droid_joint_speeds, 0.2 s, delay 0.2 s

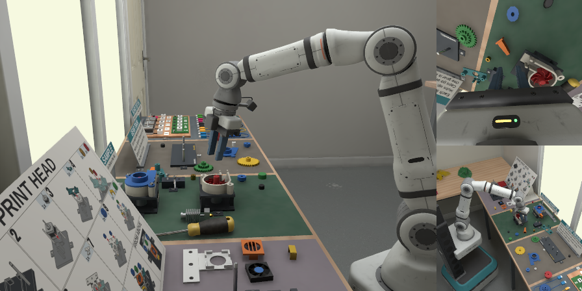R joints 53 13 95 2 62 -64, 388 -421 907, 14 -13 -98, -17 97 -15, 28. Torso joints 252. Camera 813 446 1244, -43 -85 -31, -90 44 1

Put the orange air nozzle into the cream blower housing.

[0.02, 0.25, -0.13, -0.10, 0.17, -0.79, 0.75, 0.000]
